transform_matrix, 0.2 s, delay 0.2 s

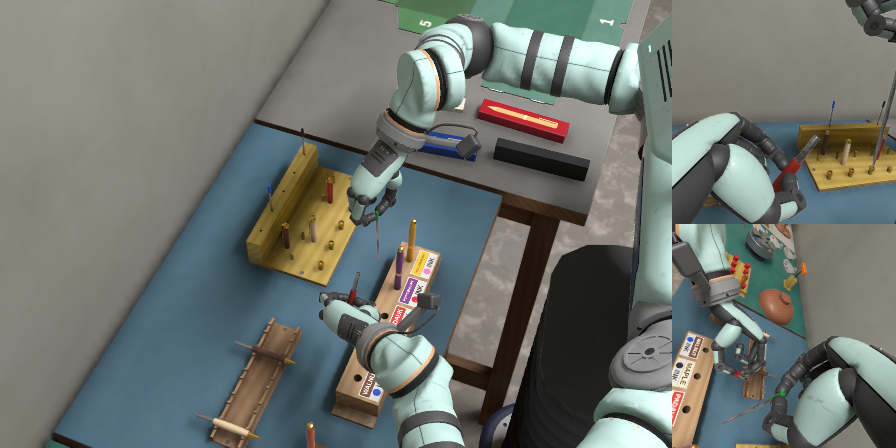R 453 54 1085, -1 -2 -100, 61 79 -2, 0, tips 15 31 90, 17 43 92, 5 38 54. L 468 114 975, 8 -78 -62, -99 -2 -10, 0, tips 15 -29 90, 15 -47 91, 5 -38 54. Base. Camera 319 777 1999, 15 -60 -78, -97 -24 0
right matrix: -0.789 0.614 -0.015 0.453 0.614 0.789 -0.015 0.054 0.002 -0.021 -1.000 1.085; gripper: 0.000; thumb: 0.015 0.031 0.090; index: 0.017 0.043 0.092; middle: 0.005 0.038 0.054
left matrix: -0.068 -0.995 0.078 0.468 -0.629 -0.019 -0.777 0.114 0.775 -0.102 -0.624 0.975; gripper: 0.000; thumb: 0.015 -0.029 0.090; index: 0.015 -0.047 0.091; middle: 0.005 -0.038 0.054
base: 0.000 0.000 0.000

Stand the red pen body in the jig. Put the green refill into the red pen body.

right matrix: -0.790 0.613 -0.016 0.453 0.613 0.790 -0.016 0.054 0.003 -0.022 -1.000 1.086; thumb: 0.016 0.034 0.088; index: 0.017 0.041 0.090
left matrix: -0.003 -0.995 0.102 0.431 -0.184 -0.100 -0.978 0.082 0.983 -0.021 -0.183 0.966; thumb: 0.016 -0.031 0.089; index: 0.016 -0.044 0.090
